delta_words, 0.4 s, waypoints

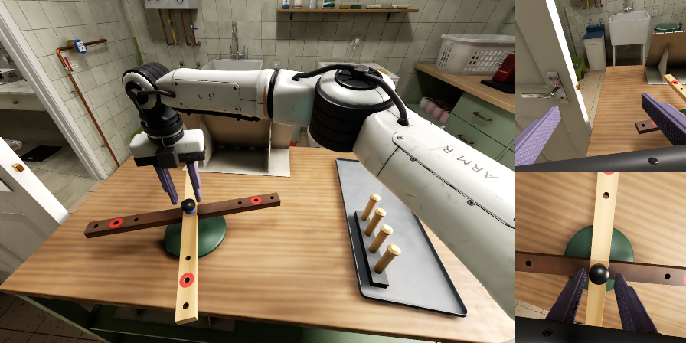R -171 359 345, 0 100 1, 99 0 17, 44. L -492 172 159, -11 42 90, 99 0 13, 128. Base. Camera 502, 0 63 78, 100 0 0

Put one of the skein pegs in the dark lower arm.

R right 114 up 85 away 12 tipaway 9 ccw 12 tipleft 3 close 8 L right 0 tipaway 0
